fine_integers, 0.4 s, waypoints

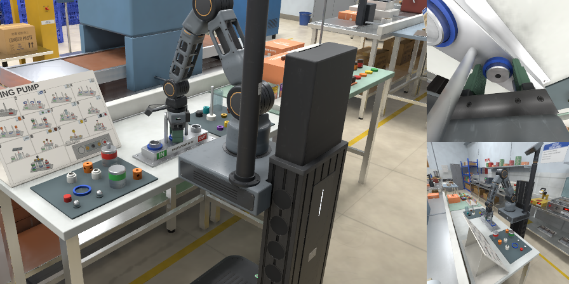R 377 12 48, 0 0 -100, 82 -58 1, 52. Base. Camera -704 1056 730, 59 -69 -43, -75 -66 4
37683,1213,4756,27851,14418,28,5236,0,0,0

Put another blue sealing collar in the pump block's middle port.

37680,1207,4509,27864,14430,28,6736,1,0,-3
